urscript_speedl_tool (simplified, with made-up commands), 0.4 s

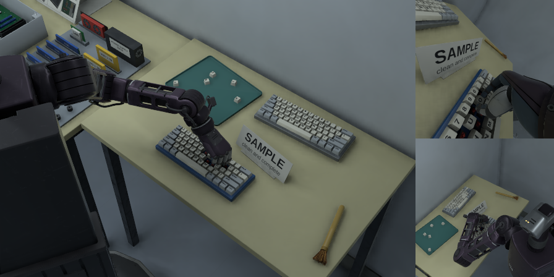R 7 1219 947, -1 100 0, 74 1 -67, 8, tips 12 24 104, 13 53 105, 6 38 54, -8 34 49, -18 34 44. Base. Camera 1260, -2 76 65, 100 2 0

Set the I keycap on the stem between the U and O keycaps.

speedl(in_tool([0.001, -0.001, -0.009, -0.01, 0.01, -0.01]), a=5)
rq_move(223)
set_thumb([0.000, 0.000, 0.000])
set_index([0.000, 0.000, 0.000])
set_middle([0.000, 0.000, 0.000])
set_ring([0.000, 0.000, 0.000])
set_little([0.000, 0.000, 0.000])
set_base([0.000, 0.000, 0.000])
